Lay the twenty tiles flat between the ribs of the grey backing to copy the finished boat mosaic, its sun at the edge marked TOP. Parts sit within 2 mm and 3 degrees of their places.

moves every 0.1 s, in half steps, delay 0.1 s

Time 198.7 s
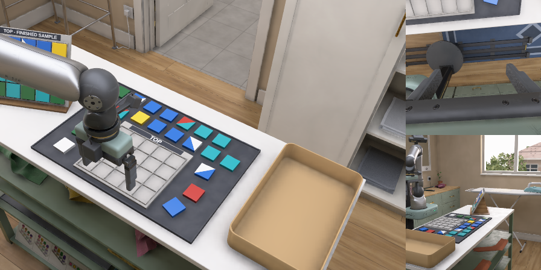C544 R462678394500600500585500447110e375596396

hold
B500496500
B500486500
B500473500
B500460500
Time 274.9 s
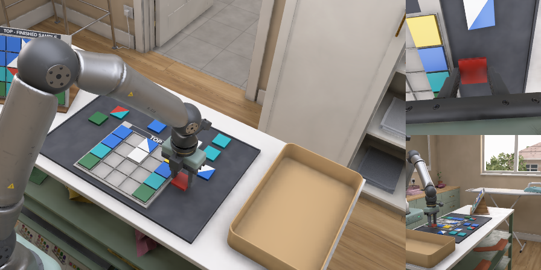C544 R500727433500600500583500445045e440610398

R395498544
R393502545500498500500
R402506540
R418512535
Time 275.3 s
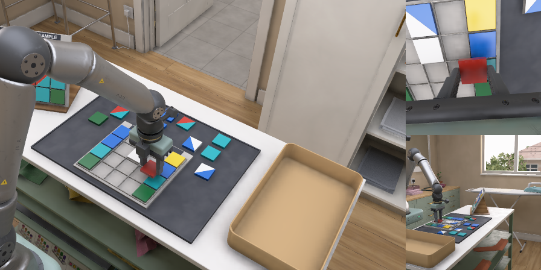C544 R477727443500600500584500446045e429606398

R437512527
R458512517
R477508511
hold
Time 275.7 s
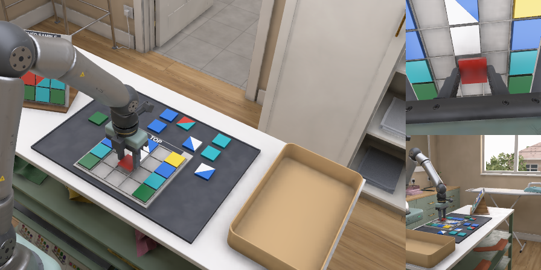C544 R463729449500600500584500446045e423605400

hold
hold
R500508500
R499516502500498500500
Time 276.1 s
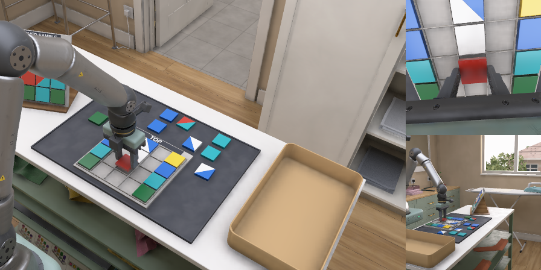C544 R462730449500600500584500446045e423605400

R499516502
R499512502
R500508500
R500508500
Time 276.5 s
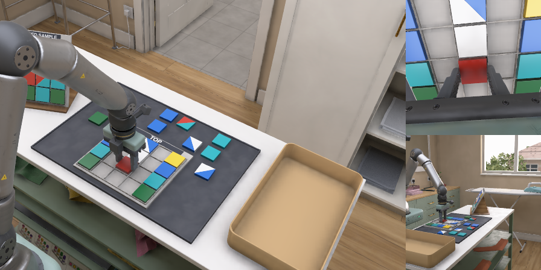C544 R462733450500600500585500447045e424606402

hold
hold
hold
hold
R499502502500500500514
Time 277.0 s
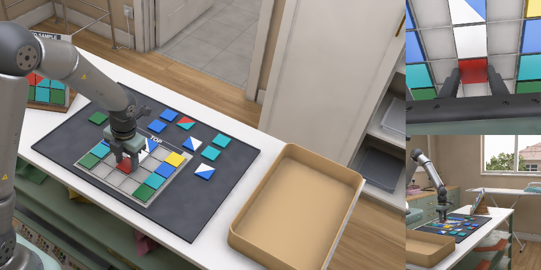C544 R462734450500600500585500447045e424607403

R499502502500500500509
hold
hold
R500494500
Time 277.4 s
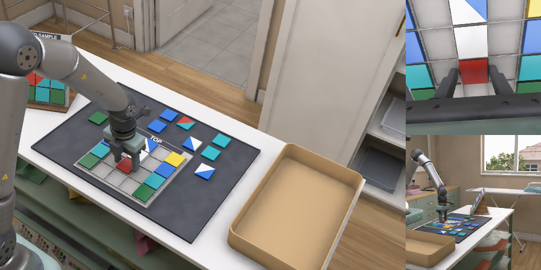C544 R462734450500600500585500447054e424607403

R499486502
R493476510
R486470524
R477474542
